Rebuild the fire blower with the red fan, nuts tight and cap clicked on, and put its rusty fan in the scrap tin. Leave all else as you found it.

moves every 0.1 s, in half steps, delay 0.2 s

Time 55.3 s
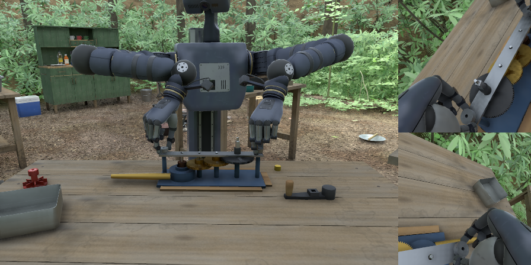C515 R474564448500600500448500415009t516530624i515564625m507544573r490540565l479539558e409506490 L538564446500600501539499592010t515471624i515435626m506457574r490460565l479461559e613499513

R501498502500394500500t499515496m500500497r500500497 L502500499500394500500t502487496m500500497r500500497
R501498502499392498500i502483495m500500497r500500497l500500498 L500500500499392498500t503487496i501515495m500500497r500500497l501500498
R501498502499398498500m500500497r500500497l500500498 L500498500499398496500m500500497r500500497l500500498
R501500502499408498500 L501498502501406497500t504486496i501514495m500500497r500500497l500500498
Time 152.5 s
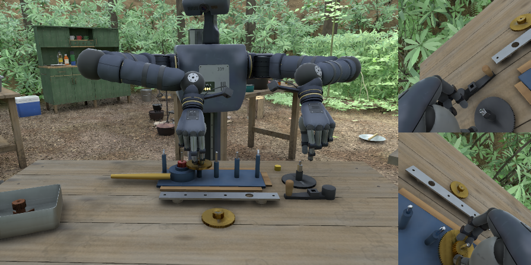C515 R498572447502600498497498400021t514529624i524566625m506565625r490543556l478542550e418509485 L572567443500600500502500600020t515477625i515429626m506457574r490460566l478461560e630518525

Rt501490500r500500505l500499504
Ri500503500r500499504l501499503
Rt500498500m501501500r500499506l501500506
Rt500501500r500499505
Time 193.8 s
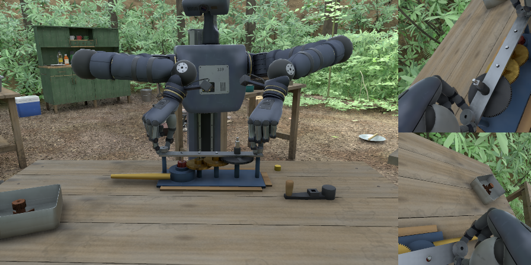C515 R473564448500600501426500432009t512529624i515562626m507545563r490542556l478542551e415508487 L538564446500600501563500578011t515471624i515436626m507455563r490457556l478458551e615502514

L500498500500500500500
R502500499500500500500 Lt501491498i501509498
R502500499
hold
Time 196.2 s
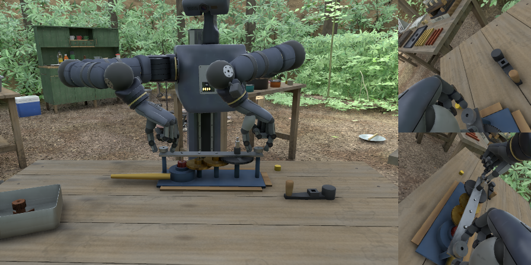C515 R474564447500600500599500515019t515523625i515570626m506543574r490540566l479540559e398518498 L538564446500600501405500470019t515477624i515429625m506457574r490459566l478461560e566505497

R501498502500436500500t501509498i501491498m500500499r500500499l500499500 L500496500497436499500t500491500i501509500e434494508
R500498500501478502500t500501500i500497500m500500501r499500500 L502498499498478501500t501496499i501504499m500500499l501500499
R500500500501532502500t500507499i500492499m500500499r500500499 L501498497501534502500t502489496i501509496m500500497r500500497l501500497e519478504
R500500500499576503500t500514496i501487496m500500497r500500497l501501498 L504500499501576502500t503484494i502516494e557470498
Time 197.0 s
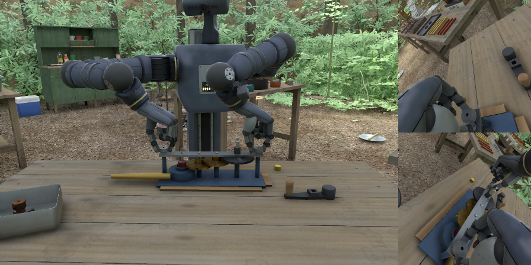C515 R474564447499600501600501493008t514530624i516563625m506543571r490540563l479540557e395517502 L538564446500600501400500491009t514470624i515436625m507456570r490459562l479461556e568499498

R501500502498588501500m500500497r500500497l500500498 L499496496498590501500m500500497l500500498
R503500501500586500500 L499496496498586501500m500500497r500499497l500500498e570482516
R503500501500586500500t505516495m500500497r500501497l500501498 L499496496499586503500
R503500501498588501500e511504485 L497496497501588502500t504484496m500500497r500499498l500499498
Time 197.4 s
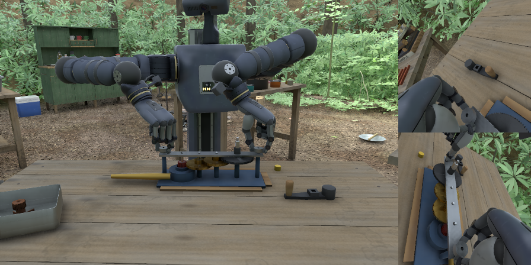C515 R474564447500600501575501434009t513529624i516562625m507544567r490540559l479540554e390514508 L539564446501600501416500554009t514470624i515436625m507456566r490459559l479461553e583495501

R504500500498592501500m500500497l500501498 L497496499501592502500
R504500500500600500500m500501498r499501499 L497496499499600503500
R504500500500606500500 L496498500499608503500t505484495m500499499r499499499l500499499
R504500500498604501500e572492430 L496498500499606503500
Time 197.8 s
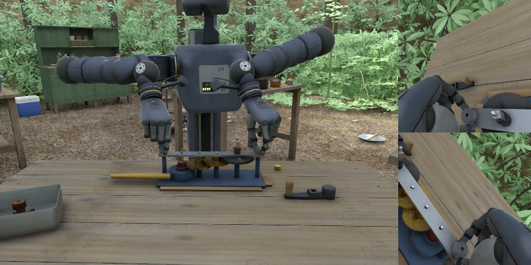C515 R473564447500600501517501401009t513529624i516562625m507544564r490541557l478541552e394515503 L539564446501600501468499595009t514469624i515436625m507456563r490459557l479460551e600494506

R504500500499598503500t506517495m500501499r500501499l500501499 L494498500499600503500
R504500499501590502500e575492439 L494498500501592504500e532512518
R504500499501582502500e571482452 L494498502501584504500e531532514
R504498499499554503500t505510497i501490497e553458469 L493496503500556504500t502491497i501510497
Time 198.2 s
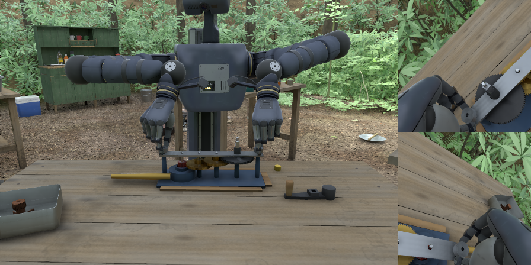C515 R473564447501600501447501415009t513530624i516563625m507545562r490542556l478542551e408513490 L539564445501600501539499592009t515469624i515436625m507455563r490458556l478459551e613497513

R504498499498498501500t501502500i500498500e507450502 L494496502499498503500t500498500i500502500
R502498499500446500500t500499500i500501500e464468529 L495498504500446500500t500501500i500499500
R498498501502418499500t500497500i500502500 L493496505500418500500t500502500i500497500e468478484
R498500501500408500500t500496500i501503500e425516556 L494498502500406500500t501503500i500497500
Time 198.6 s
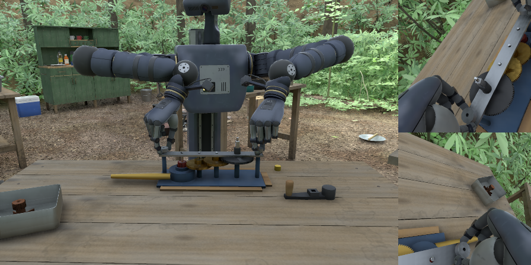C515 R474564447500600500444500417012t513529624i516565626m507545562r490542556l478542551e411506490 L539564445501600501543499590011t513471624i515434625m507455563r490458556l478459551e613499513

R500500500500398500500t500495500i500504500m500499502r500499502l500499501 L497500499500398500500t501504500i501497500
R500502500500392500500t502496500i500504500m500499506r500499504l500498504 L501502497500390500500t500504500i500498500m500501502r500501501l500501501
R498498501499396498500t502499500l501497504 L499498498499394498500t500503500m500501506r501503503l501502503
R498498501499404498500m500500506r500499506l501499505e463508544 L498498501499404498500m500502507r500501506l501501505
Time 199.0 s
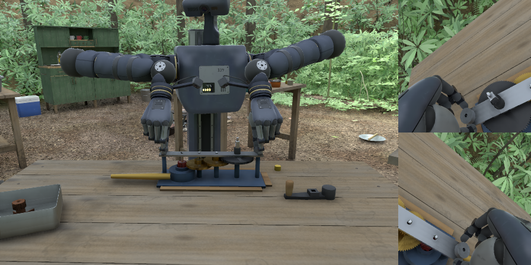C515 R474564447499600501513501401019t513523624i516569626m507544565r490541558l478541552e396510502 L539564445499600501473499596017t514475624i515431625m507455563r490458556l478459551e602496507

R500498500499412498500m500500506 L499500503499410498500m500501507r500500505
R502500499499416498500i499500499m500499505r500499505l501500503 L501502502501414497500t501501500i500499500m499500505r500500503l500500502
R499500498499418498500r500500502l500500502 L500502500502416499500r500500502l500500502
R499500498499418498500i499500500r500500502l500500502 L499498498500418500500m500499502r500500502
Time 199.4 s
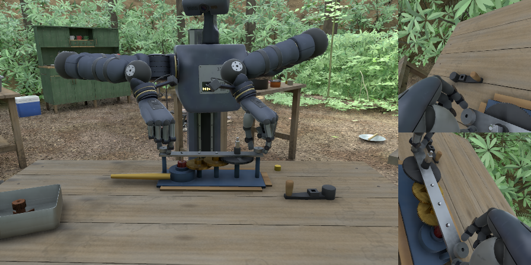C515 R474564448499600500571501430018t514524624i516570625m507544573r490540564l479539557e390511508 L538564446500600500419500558018t515476624i515430625m507457572r490460562l479460556e585497501

R500500500500414500500e518526474 L500500500499416498500r500500502l500500502
R500500500500412500500 L500500500501414497500r500500502l500500502e442548488
R502500499500404500500 L501502502502406499500r500500502e434538491
R502500499500394500500t500502500i500497500 L503504501502396499500t500498500i500502500l501500501e416508500
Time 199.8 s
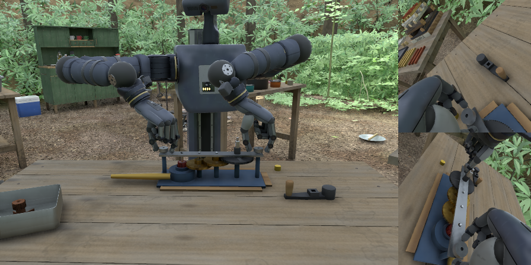C515 R474564447500600500599500484018t514524624i515570625m507543574r490540566l478539559e394516503 L538563445500600500400500500019t515477624i515429625m507456574r490460565l478461558e572503497

R503500501500406500500t501510500i501489500 L502500499499408498500t500489500i500511500e417490506
R501498502500426500500t501511500i501489500 L500496500499428498500t500489500i501512500e431494509
R499498503500442500500t501504499i501496498r500500499 L501496502500444500500t500497499i500504499e443500509
R501500502500466500500t501508497i502491496m500500498r500500497l501500498 L500496500498468501500t501492497i501508497m500500498r500500498l500500499
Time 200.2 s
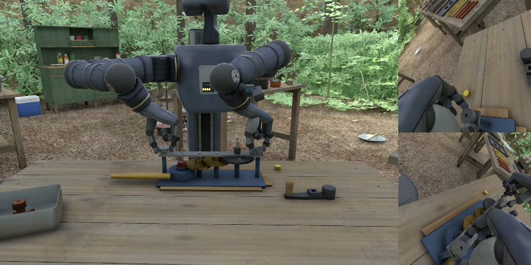C515 R474564447500600500587500548010t515528625i515564626m507543574r490540566l478539559e405517493 L538564446501600501421501438010t515471625i515436626m507456574r490460566l479461559e556504497

Rt501515495i502485494m500500497 L499498498498488501500t502484495i502513495m500500497r500500497l500500497
Rm500500497r500500497l501500497 Lt502484495i502516494m500500497r500500497
Rt501516496i502485496m500500497r500500497 Lt503484495i503517494m500500497r500500497l501500498
Rm500500497r500500497l501500498 Li503516495m500500497r500500497l501499498
